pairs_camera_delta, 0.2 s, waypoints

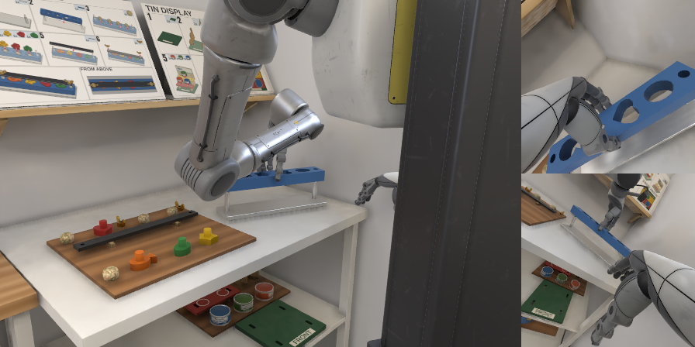R 297 102 1025, -22 84 50, -55 -53 65, 104, tips 9 -10 133, 25 112 135, 7 113 135, -11 113 131. L 37 -1 1202, -1 97 25, 43 23 -87, 51, tips 13 -16 134, 25 -83 135, 6 -84 135, -11 -84 131. Base. Camera 415, 2 -97 -25

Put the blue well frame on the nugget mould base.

R: position x=+0 y=+0 z=+0 rotation rx=+0.0 ry=+0.0 rz=-0.1 index index_x=+0 index_y=+0 index_z=+0 middle middle_x=+0 middle_y=+0 middle_z=+0 ring ring_x=+0 ring_y=+0 ring_z=+0 | L: position x=+1 y=+4 z=+1 rotation rx=+0.1 ry=+0.0 rz=-0.1 grip=-14 thumb thumb_x=+5 thumb_y=-47 thumb_z=-16 index index_x=-2 index_y=+27 index_z=-7 middle middle_x=-1 middle_y=+18 middle_z=-5 ring ring_x=+0 ring_y=+6 ring_z=-1 | base forward=+0 left=+0 turn_left=+0.0
